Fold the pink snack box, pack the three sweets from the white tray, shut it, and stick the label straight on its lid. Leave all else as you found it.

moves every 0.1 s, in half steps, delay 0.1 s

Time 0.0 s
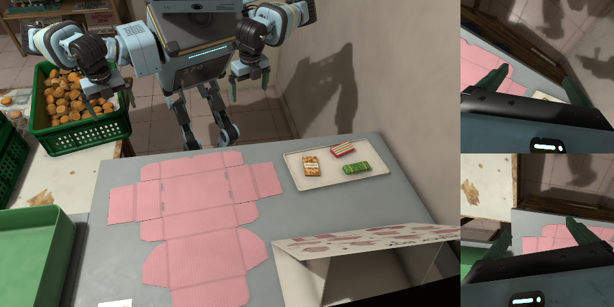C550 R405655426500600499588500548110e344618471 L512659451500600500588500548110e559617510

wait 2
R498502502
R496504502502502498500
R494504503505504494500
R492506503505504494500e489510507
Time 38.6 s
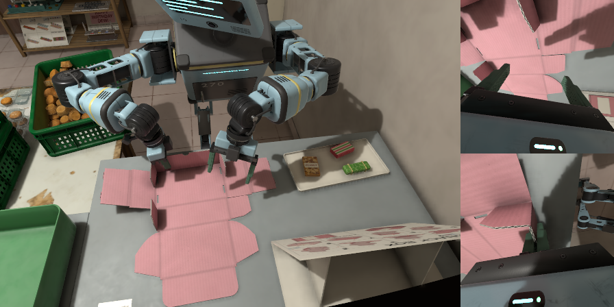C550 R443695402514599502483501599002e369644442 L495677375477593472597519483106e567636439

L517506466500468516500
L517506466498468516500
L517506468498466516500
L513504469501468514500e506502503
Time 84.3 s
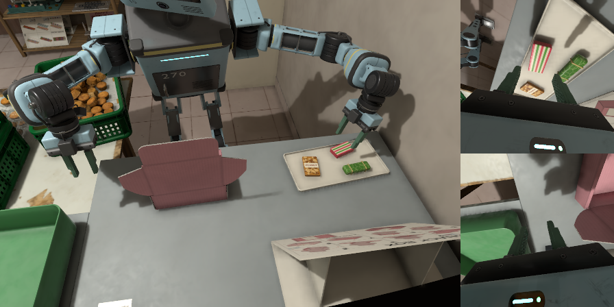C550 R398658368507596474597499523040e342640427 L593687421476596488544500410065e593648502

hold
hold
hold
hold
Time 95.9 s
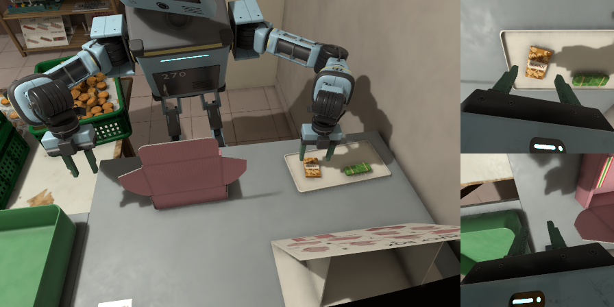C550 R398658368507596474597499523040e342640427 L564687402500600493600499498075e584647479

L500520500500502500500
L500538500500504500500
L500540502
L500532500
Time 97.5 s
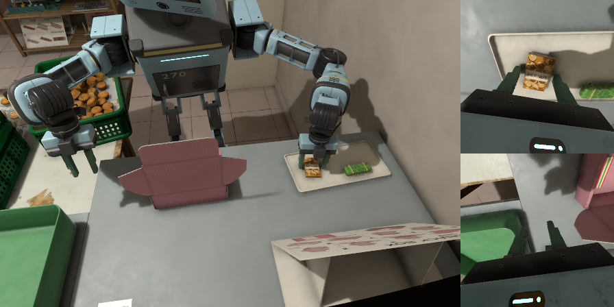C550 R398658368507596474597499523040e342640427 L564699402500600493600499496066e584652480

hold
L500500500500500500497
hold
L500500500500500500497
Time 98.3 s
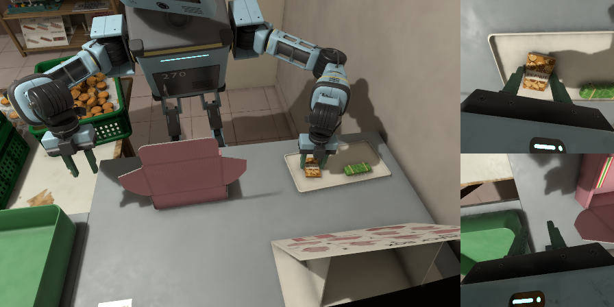C550 R398658368507596474597499523040e342640427 L564699402500600493600499496054e584652480

hold
L500500500500500500497
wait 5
L500476500
L500450500
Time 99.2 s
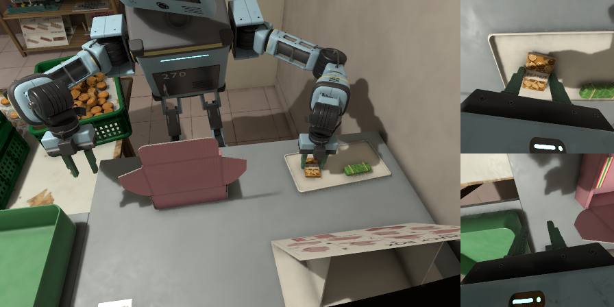C550 R398658368507596474597499523040e342640427 L564698402500600493600499496050e584651480

L492428497
L476424496500498500500e493468485
L445442491500496500500e485474472
L413468485500496500500e476488461
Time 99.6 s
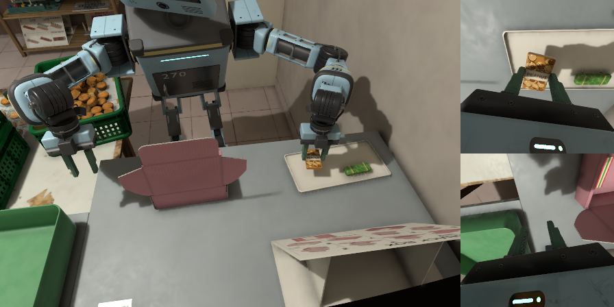C550 R399658368507596474597499523040e342640427 L560683402500600492600499498050e582646476

L397482484500496500500e465496448
L393484483500494500500e461494448
L393480481500494500500
L395478484500494500500
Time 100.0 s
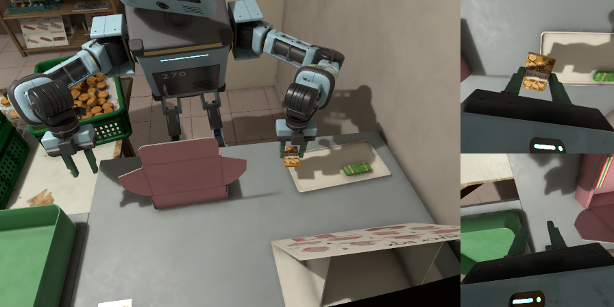C550 R398658368507596474597499523040e342640427 L538679398501600492600499501050e574644465

L395476484500494502500e445484444
L397474482500494502500e443466448
L397472482500494500500e437462450
L395472484500494500500e430470451
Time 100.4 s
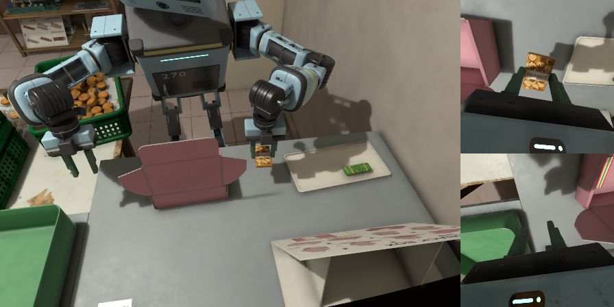C550 R399658368507596474597499523040e342640427 L515673395501600493600499506050e561638454

L395476484500496502500e428480455
L395478482500496502500e420482456
L395486482500494500500e415484462
L393494483500494500500
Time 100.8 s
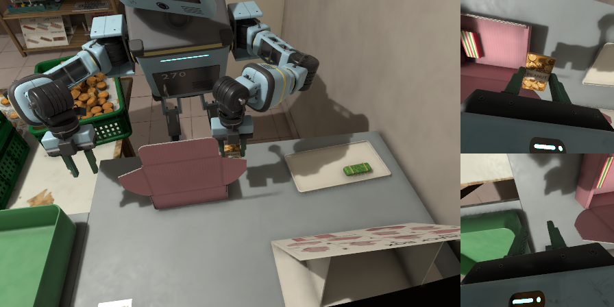C550 R399658368507596474597499523040e342640427 L492668391501600493599500510050e543634444

L395506484498494500500
L397518484498494500500
L413532485
L435544490500498502500
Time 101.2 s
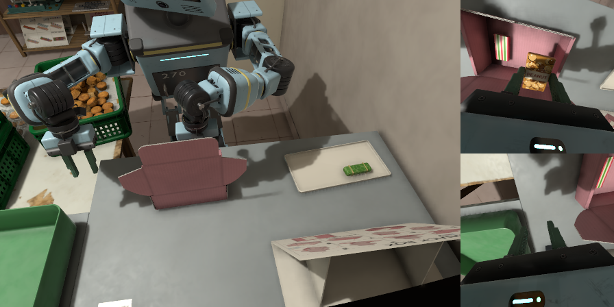C550 R398658368507596474597499523040e342640427 L469671388502600493599499515050e524635439

L466532495
L490512497
hold
hold
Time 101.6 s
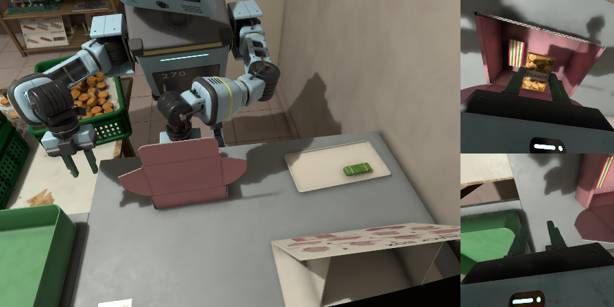C550 R399658368507596474597499523040e342640427 L463676386501600493599500515050e520637438

hold
hold
L502544500500498498500e506516501
L502586498
L502596498
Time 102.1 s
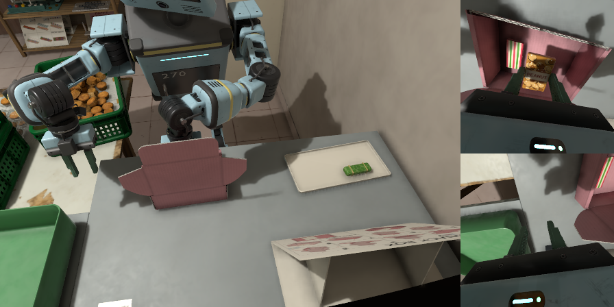C550 R398658368507596474597499523040e342640427 L463685386502600493599499516050e521641438

L502576498
L500556502
L500536502
L500518500
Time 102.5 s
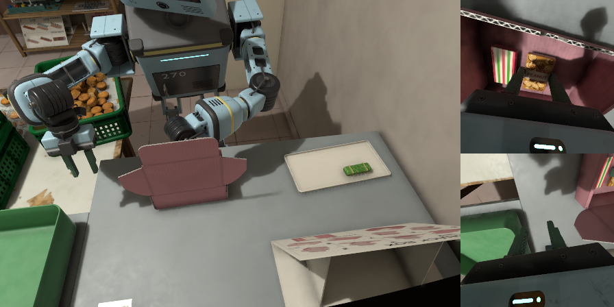C550 R398658368507596474597499523040e342640427 L463699386502600493599499516050e522649439

L500504498498500500512
hold
L500502500500500500500
hold
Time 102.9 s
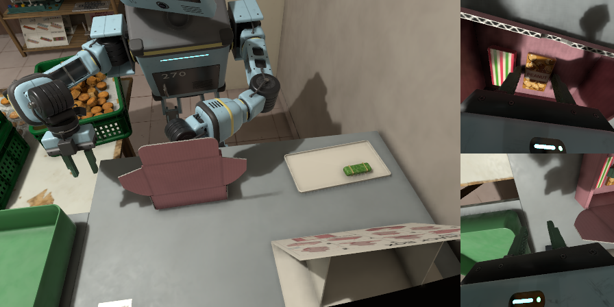C550 R398658368507596474597499523040e342640427 L463699386502600492599499516062e522649439

hold
hold
L500464500
L500428500e502454498
L502404502
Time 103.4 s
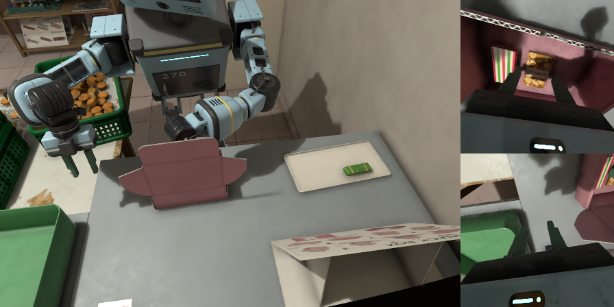C550 R399658368507596474597499523040e342640427 L463692386502600492599500516062e522645438

L508402505500502500500
L527414511500510500500
L550434521500516500500
L575458532502524500500
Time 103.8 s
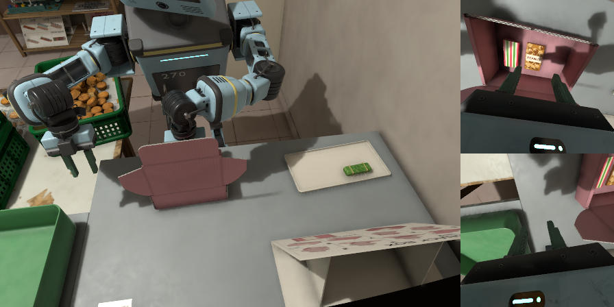C550 R398658368507596474597499523040e342640427 L469673389501600492600499509062e528636439

L591474539502530500500
L599484540500532500500e601484536
L603488538500532500497e600476544
L604494530502532498500e590488547
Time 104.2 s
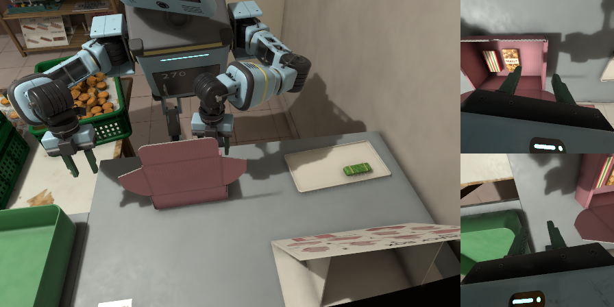C550 R398658368507596474597499523040e342640427 L490668397500600491599499486059e550633447

L605502520502534498497e578504546
L606504506500534500500e568510545
L606512500502532500497e560514544
L609516497502532500500e556516546
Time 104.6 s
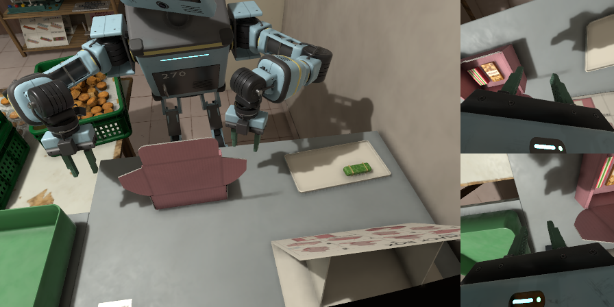C550 R398658368507596474597499523040e342640427 L513669399498600493592499462053e566635457

L611518495500534500497e552514547
L609514493500534498500
L609516493500534498500
L609520493500534498500
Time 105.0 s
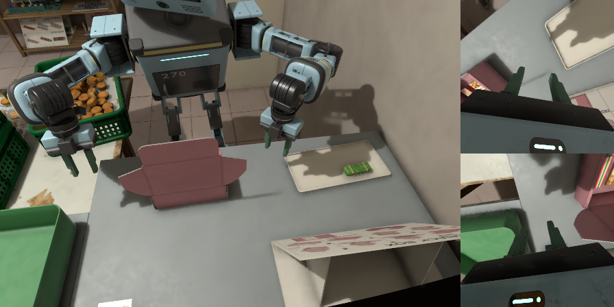C550 R398658368507596474597499523040e342640427 L537673398496600494580499440050e575638467

L609516493500534500500
L609514495500534500500
L609514497500534498500e518500526
L610512501500534498500e514496519
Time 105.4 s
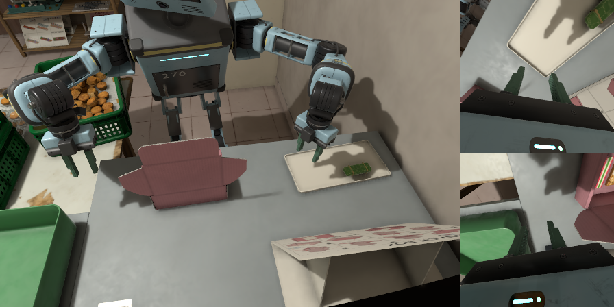C550 R398658368507596474597499523040e342640427 L561677397495600496562500421050e580639473

L610510503500536498500e511494515
L610508507500536498500
L610506509498534500500
L607506511498534500500
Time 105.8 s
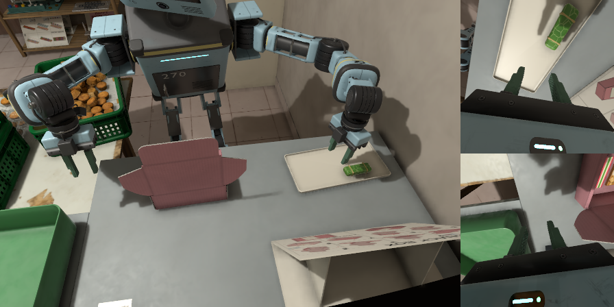C550 R398658368507596474597499523040e342640427 L585678398494600497539500408050e582639475

L598512510500532498500
L566532506500522498500
L534550501500512498500
L512538499
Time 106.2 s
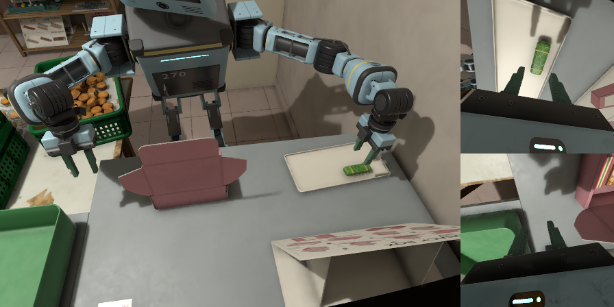C550 R398658368507596474597499523040e342640427 L601685399494600498523500403050e581641473

hold
hold
hold
L500522496500502500497
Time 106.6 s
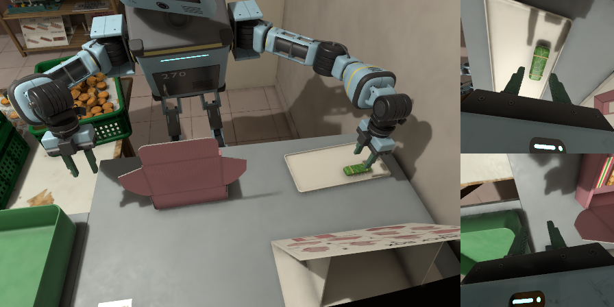C550 R398658368507596474597499523040e342640427 L601686399494600498523500403050e581641473

L501542494500504502496
L498544496
L498534498
L500528500
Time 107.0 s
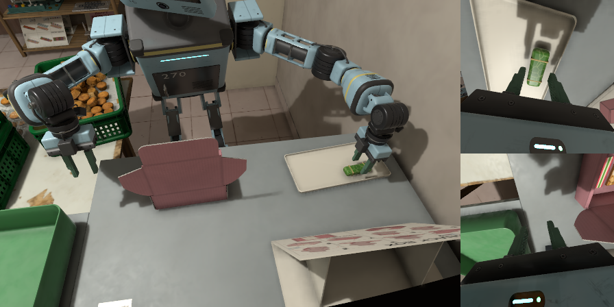C550 R398658368507596474597499523040e342640427 L601695398493600498521500402046e580645472

L500526500
L500516500
hold
hold
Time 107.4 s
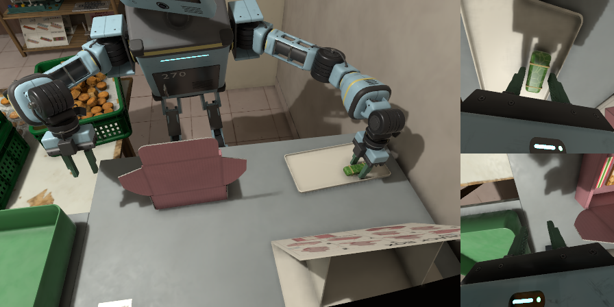C550 R398658368507596474597499523040e342640427 L601698398493600498521500402046e580647473

L500500500500500500497
L500500500500500500496
L500500500500500500497
hold
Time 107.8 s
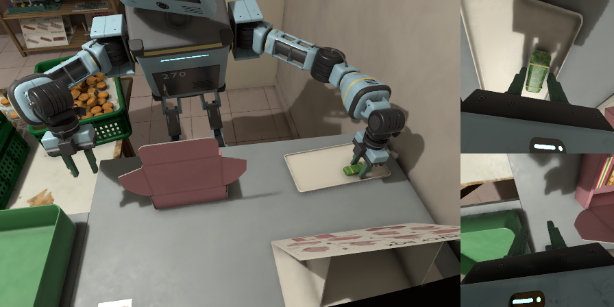C550 R398658368507596474597499523040e342640427 L601698398493600498521500402040e580647473

L500500500500500500497
hold
L500500500500500500497
hold
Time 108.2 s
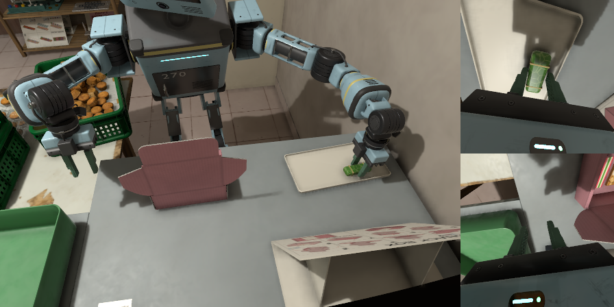C550 R398658368507596474597499523040e342640427 L601698398493600498521500402034e580647473

L500500500500500500497
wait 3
L500476500e500484498
L498448500e502468500
L492426499500498500500
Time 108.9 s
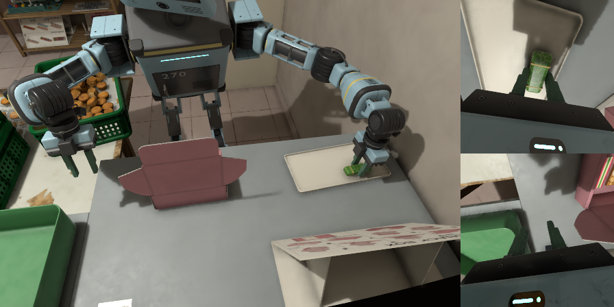C550 R399658368507596474597499523040e342640427 L601693398493600498521500402034e580643473

L478424500500492500500
L444444495500480500500
L412470491500470500500
L396486492500464500500
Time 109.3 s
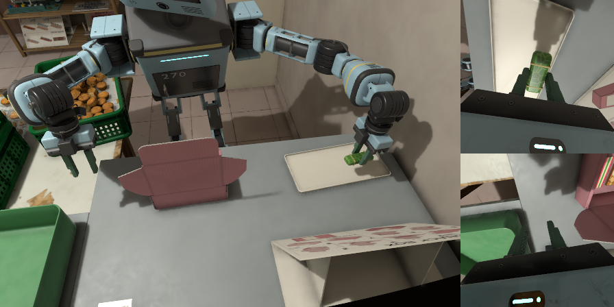C550 R399658368507596474597499523040e342640427 L592682398494600497531499405034e581640474

L394488494500462500500
L392486495500462502500e497496494
L394484500500462502500e495492493
L393482504500462502500
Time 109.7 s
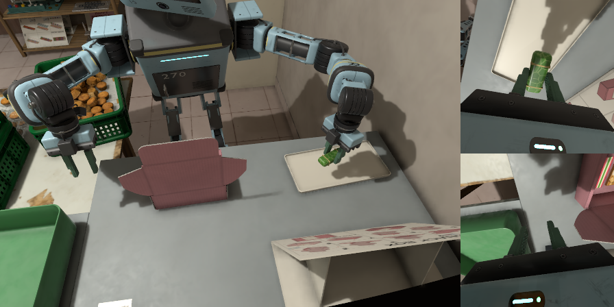C550 R399658368507596474597499523040e342640427 L569678397495600495556499417034e581639474

L393480506502462502500
L391478507502462502500
L393476509500462500500
L395478510500464500500e475486469
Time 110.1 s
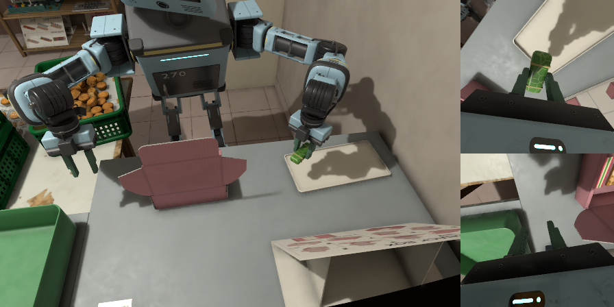C550 R398658368507596474597499523040e342640427 L545674398496600494577499437034e577639469

L395478510500464502500e469482465
L393478509500462502500e464486460
L393478508500462502500e454484455
L394484500502462502500e445484450
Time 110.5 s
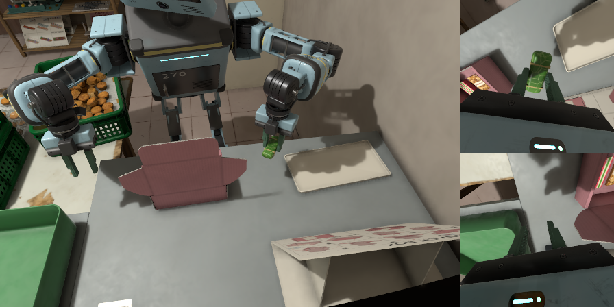C550 R398658368507596474597499523040e342640427 L519669401498600493593499464034e569635461

L395486490500462502500e440482452
L399502482500462500500
L400500470500464500500
L401510462500464500500
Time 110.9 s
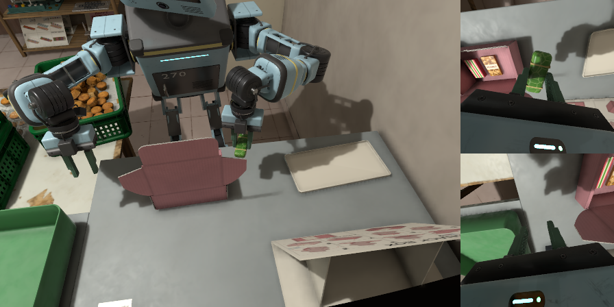C550 R398658368507596474597499523040e342640427 L499668398500600492599499488034e554632449

L406516459500464500500
L419532462500470502500
L438544472498478502500e444514478
L467532485498486500500e469508489
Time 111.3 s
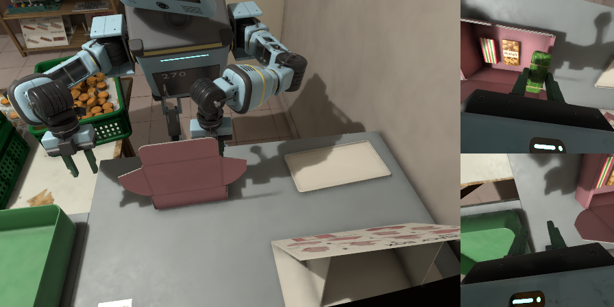C550 R398658368507596474597499523040e342640427 L480673390501600493599500512034e536634442

L490510495e490502497
Le504500502
hold
L502508500
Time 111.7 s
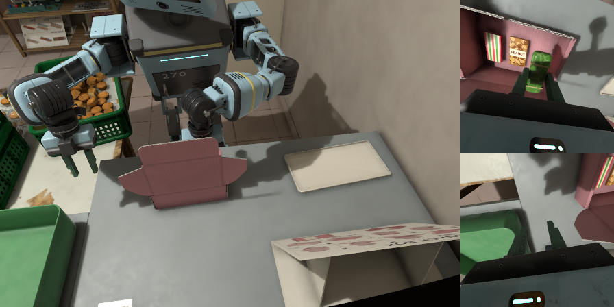C550 R399658368507596474597499523040e342640427 L477675389502600492599500516034e535634441

L502546500500502500500
L502582500
L502592500
L502578500500500502500
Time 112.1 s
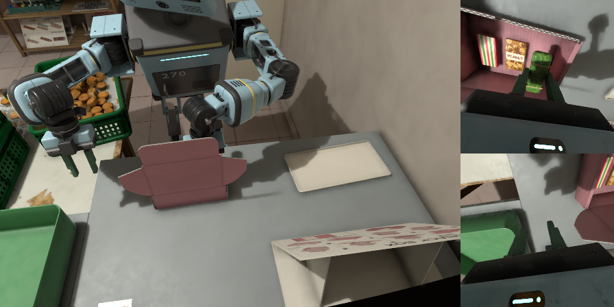C550 R399658368507596474597499523040e342640427 L478690389502600492599500515034e536643441

L500556500e506526503
L500536500e500514500
L500516500e500506500
L500504500500500500510
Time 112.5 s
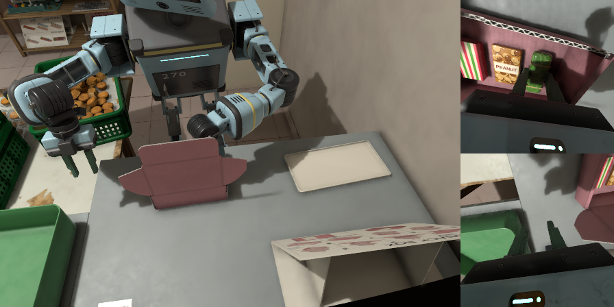C550 R398658368507596474597499523040e342640427 L478699388501600492599500515034e537647442

L500500500
hold
hold
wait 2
R536524524502504484460 L500470500
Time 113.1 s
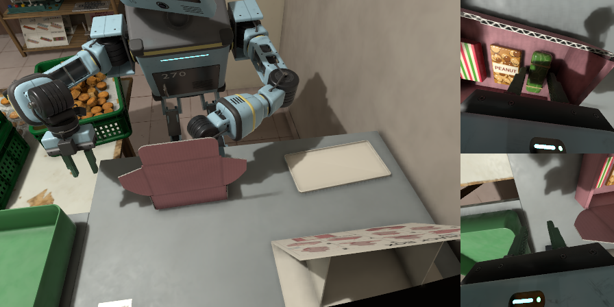C550 R398658368507596474597499523040e342640427 L478699388501600492599500516044e537647442

R570546545505510470500 L500440500
R574548540505510466500 L500416500
R565538512505508470500 L502408502
R544522460504504478500 L505414507496500500500e508448505
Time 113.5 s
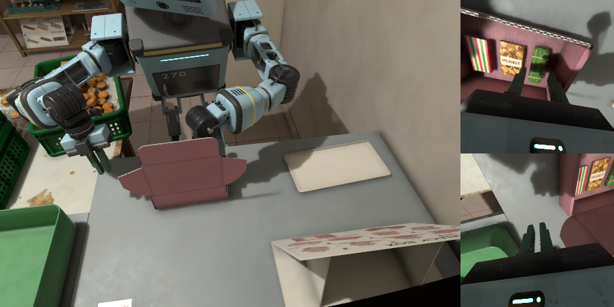C550 R412666375524594475596479517000e341648428 L478685389501600492599501516044e537639441

R528508416506500484500 L513434513490500497492
R524502402505500486500 L529466527478500496500
R533500413503500486500 L540496540470500495500
R561498448501500486500 L540514544470500495500
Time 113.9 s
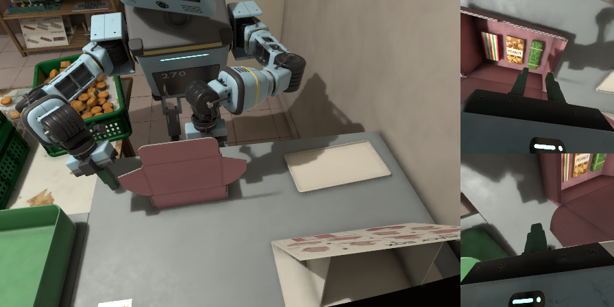C550 R418668358536591479593467515000e353649421 L482673393503598480599500515036e547633446

R582498486499500486500 L532524537474500497500
R556500502e525498488 L520544522486500499500
R520498502500500496500e504498498 L505562507
R500498498e500498500 L498572500
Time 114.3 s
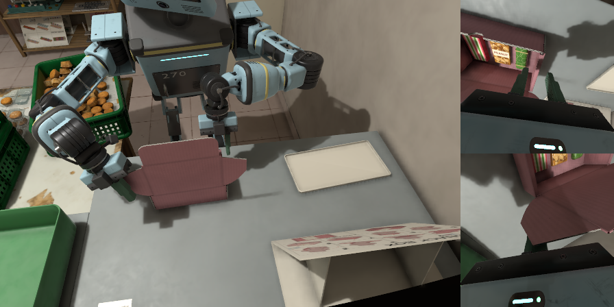C550 R431668354543588480590460515000e360649418 L488681400505594465599501516036e556639450

L498568500
L500542500
hold
hold
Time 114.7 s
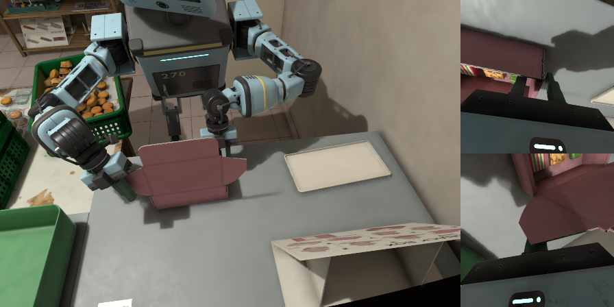C550 R431668354543588480590459515000e360649418 L488692399505594466599500516036e556644450

L498498500500500500464
L500500500
hold
hold
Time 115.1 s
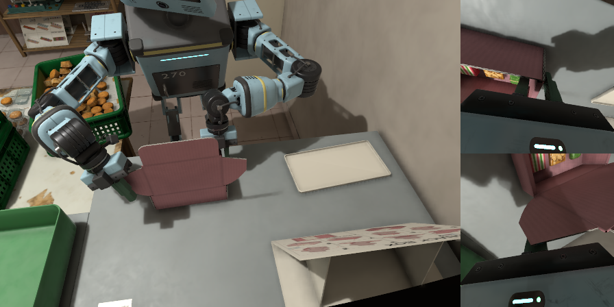C550 R431668354543588480590459515000e360649419 L488692399505594466599500516013e556644450

hold
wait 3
R502500502 L500500502
R514500505500496500500 L507500511500498500500
R529500509500492500500 L518500524500492500500
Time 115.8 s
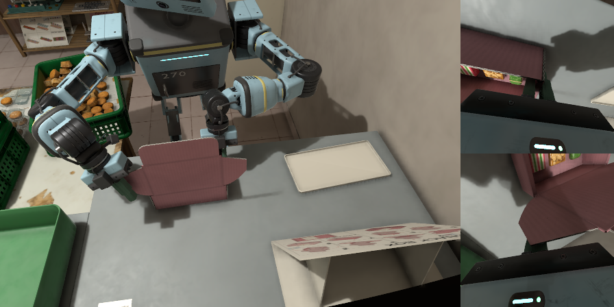C550 R432668355544588480590459516000e360649418 L489692400505594466599500516009e556644450

R549500513500488500500 L529500537500488500500
R559500516500486500500 L534500546500486500500e536494524
R553500515500486500500 L530500541500486500500
R537498512500490500500 L521500530500490500500
